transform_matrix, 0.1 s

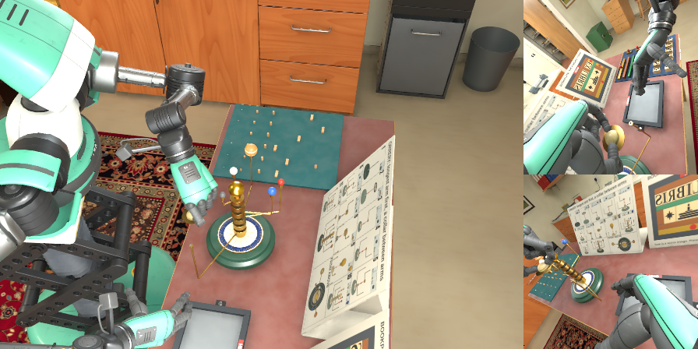R 296 -336 923, -9 88 -48, 96 -5 -27, 96, tips 15 -12 123, 21 106 124, 4 106 125, -13 107 122, -28 104 102. L 376 -192 997, 1 1 -100, -44 90 1, 10, tips 17 -29 106, 18 -64 108, 6 -45 62, -10 -43 56, -22 -42 51. Base. Camera 493 -870 1869, 3 67 -74, 100 -7 -2
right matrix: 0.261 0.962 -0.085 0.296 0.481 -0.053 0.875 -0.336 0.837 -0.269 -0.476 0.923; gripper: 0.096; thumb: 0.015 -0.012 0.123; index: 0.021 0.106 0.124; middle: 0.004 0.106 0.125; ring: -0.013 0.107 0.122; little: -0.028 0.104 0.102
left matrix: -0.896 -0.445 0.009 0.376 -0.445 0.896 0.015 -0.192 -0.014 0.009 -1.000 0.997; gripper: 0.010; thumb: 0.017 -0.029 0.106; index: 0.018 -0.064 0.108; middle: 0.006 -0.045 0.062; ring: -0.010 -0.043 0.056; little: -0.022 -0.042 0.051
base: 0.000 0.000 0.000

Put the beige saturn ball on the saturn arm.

right matrix: 0.261 0.962 -0.085 0.296 0.480 -0.053 0.876 -0.336 0.838 -0.269 -0.475 0.923
left matrix: -0.902 -0.432 0.016 0.371 -0.432 0.902 0.005 -0.224 -0.016 -0.002 -1.000 0.989; gripper: 0.000; thumb: 0.018 -0.034 0.104; index: 0.018 -0.059 0.106; little: -0.021 -0.042 0.051
